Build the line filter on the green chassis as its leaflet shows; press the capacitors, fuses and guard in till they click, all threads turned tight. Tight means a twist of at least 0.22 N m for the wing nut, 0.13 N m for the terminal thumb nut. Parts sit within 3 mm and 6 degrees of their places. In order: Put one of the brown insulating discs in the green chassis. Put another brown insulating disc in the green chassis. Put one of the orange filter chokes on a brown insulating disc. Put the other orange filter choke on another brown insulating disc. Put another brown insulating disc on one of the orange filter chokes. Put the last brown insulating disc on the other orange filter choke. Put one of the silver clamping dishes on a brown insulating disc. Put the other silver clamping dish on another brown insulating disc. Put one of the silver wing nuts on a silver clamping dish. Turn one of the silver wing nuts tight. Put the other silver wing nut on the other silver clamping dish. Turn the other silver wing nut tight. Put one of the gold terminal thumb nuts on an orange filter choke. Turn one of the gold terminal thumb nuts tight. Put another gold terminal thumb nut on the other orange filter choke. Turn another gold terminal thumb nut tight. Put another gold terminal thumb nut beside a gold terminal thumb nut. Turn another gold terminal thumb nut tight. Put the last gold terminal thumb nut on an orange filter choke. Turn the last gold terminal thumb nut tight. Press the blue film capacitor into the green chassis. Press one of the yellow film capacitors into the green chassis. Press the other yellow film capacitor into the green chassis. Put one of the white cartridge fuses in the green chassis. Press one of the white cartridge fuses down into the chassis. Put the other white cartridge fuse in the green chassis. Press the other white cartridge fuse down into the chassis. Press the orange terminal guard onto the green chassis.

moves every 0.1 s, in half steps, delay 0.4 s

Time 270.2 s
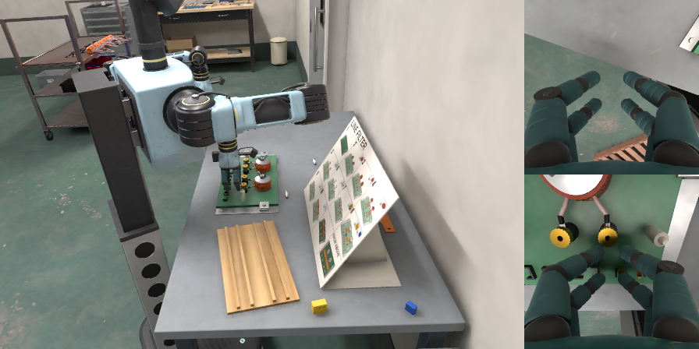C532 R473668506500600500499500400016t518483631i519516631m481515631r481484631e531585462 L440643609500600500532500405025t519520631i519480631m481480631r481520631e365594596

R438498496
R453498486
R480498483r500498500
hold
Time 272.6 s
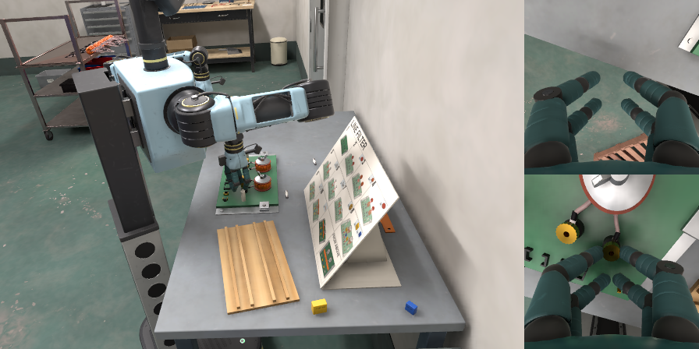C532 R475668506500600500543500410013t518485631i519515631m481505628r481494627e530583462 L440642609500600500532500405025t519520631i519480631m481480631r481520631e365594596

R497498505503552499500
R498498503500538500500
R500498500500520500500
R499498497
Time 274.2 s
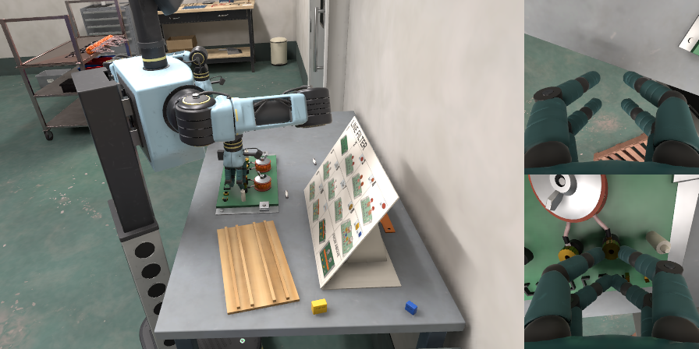C532 R475668508500600500485500401012t517486630i519514630m481504627r481495627e530587462 L440643609500600500532500405025t519520631i519480631m481480631r481520631e365594596

hold
Rt501523489i499466479m500476484r500524484
Rt501510496i499484493m500489494r500511494
Rt500499500i500501500m500501500r500499500
Rt500497500i500503500m500504500r500496500
Rt500496500i500504500m500506500r500494500
R499500497i500503500
Rt500498500m500503500
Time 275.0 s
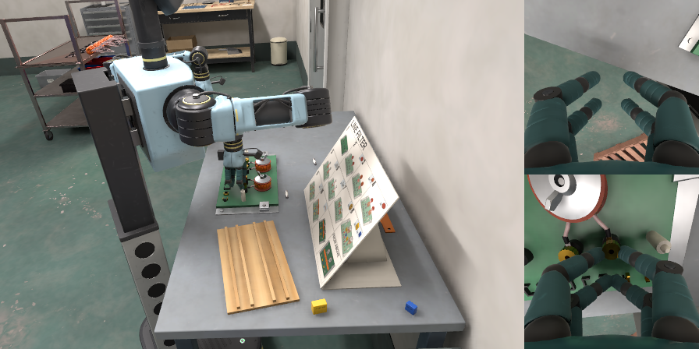C532 R475669508500600500485500401013t518485630i519514631m481505628r481494627e530588462 L440642609500600500532500405025t519520631i519480631m481480631r481520631e365594596

Rm500506501r500495501
R499498497500498500500t501499500i500501500m500507502r500493502
R500498493501474498500i500501500m500507503r500493503
R503498488501442498500i500501500m500505502
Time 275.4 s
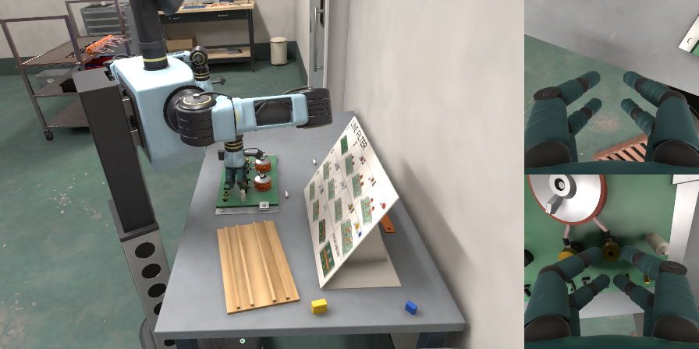C532 R475669508500600500485500401021t517481631i519519631m481511628r481489628e530588462 L440642609500600500532500405025t519520631i519480631m481480631r481520631e365594596

R503498483501414498500i500501500
R504498481500406500500t500502500i500497500m500498501r500501501
R504498486500428500500t500504500i500495500m500496500r500504500
R502500489500458500500m500496500r500504500
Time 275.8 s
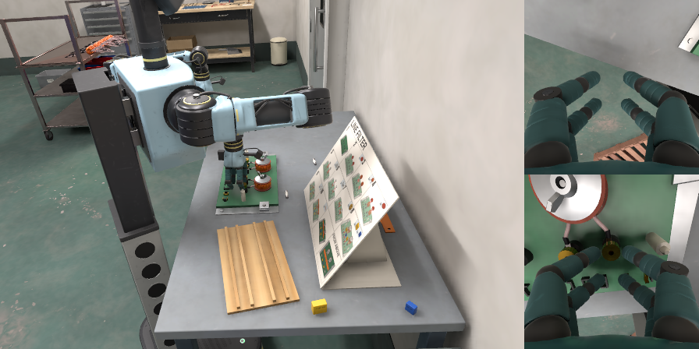C532 R475668508500600500492500400023t518480631i519520631m481517630r481482630e530587463 L440642609500600500532500405025t519520631i519480631m481480631r481520631e365594596

Rt500501500i500495500m500495500r500504500
Rt500499500i500500501r500504500
Ri500501500m500496500r500504500
Rt500509497i500486494m500488495r500512495
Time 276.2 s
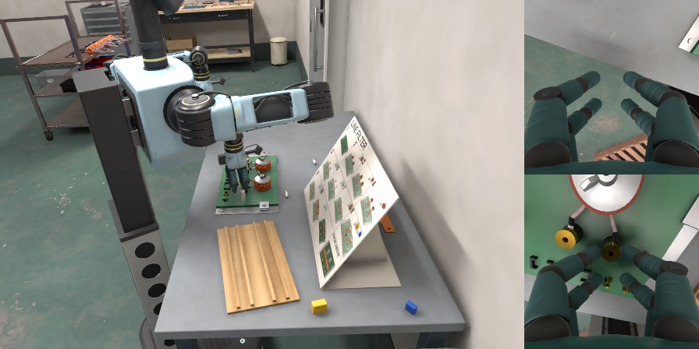C532 R476668506501600500539500408019t518482631i519517631m481516631r481483631e530583462 L440642609500600500532500405025t519520631i519480631m481480631r481520631e365594596

Rt500521491i500469483m500473484r500527485
R498498499500502500500t500530484i500458470m500464472r500536472
R499498502500516500500t500529484i500459470m500469475r500532475
R500498504500534500500i500459470m500469475
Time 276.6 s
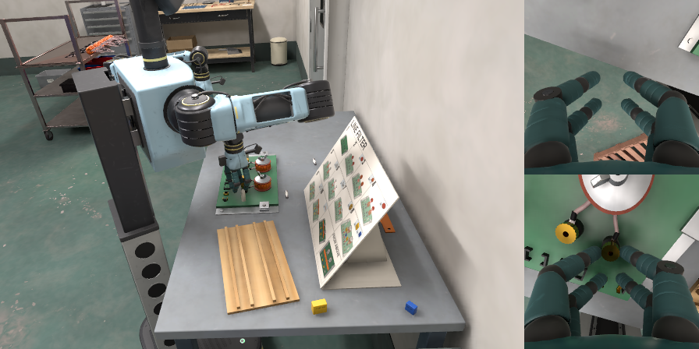C532 R476668505501600500543500410019t518482631i519516631m481512631r481488631e530583462 L440642609500600500532500405025t519520631i519480631m481480631r481520631e365594596

R500498507500548500500e498508503
R500498507500554500500
R500498504501542498500
hold
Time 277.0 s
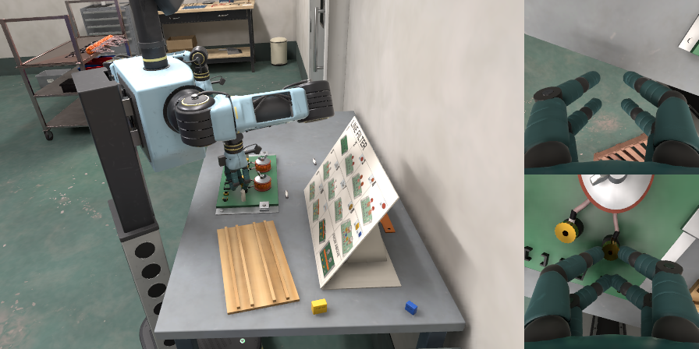C532 R475668506500600500539500408012t518485630i519514630m481505627r481495627e530584462 L440642609500600500532500405025t519520631i519480631m481480631r481520631e365594596

hold
hold
hold
R499500497500500500500
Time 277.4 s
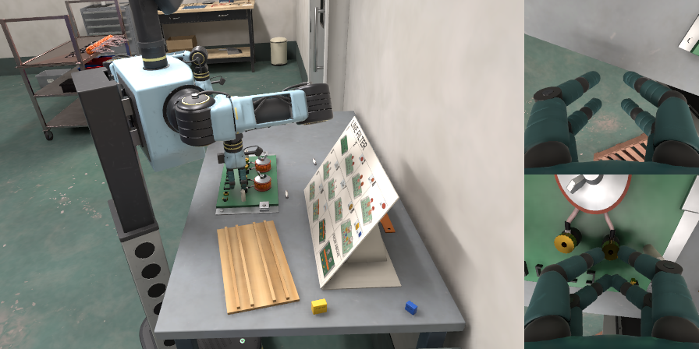C532 R475668507500600499513499401012t517485630i519513630m481505627r481495627e530585463 L440642609500600500532500405025t519520631i519480631m481480631r481520631e365594596

hold
hold
hold
R499500497500500500500
hold
